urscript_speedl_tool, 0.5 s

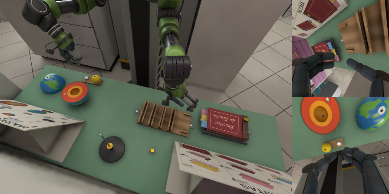R -354 507 545, 0 100 0, -89 0 45, 17, tips 0 -18 145, 12 16 146, -12 16 146. L 167 560 314, 53 81 -27, -58 57 59, 26, tips 0 22 130, 12 -21 131, -12 -21 131. Base. Camera 653, -1 83 55, 100 1 0

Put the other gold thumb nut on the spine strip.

speedl(in_tool([0.001, 0.000, 0.000, 0.00, 0.00, 0.00]), a=5) # right
rq_move(220) # right
set_thumb([0.000, 0.000, 0.000]) # right
set_index([0.000, 0.000, 0.000]) # right
set_middle([0.000, 0.000, 0.000]) # right
speedl(in_tool([0.150, 0.037, -0.038, -0.43, -0.04, -0.53]), a=5) # left
rq_move(202) # left
set_thumb([0.000, 0.000, 0.000]) # left
set_index([0.000, 0.000, 0.000]) # left
set_middle([0.000, 0.000, 0.000]) # left
set_base([0.000, 0.000, 0.000])
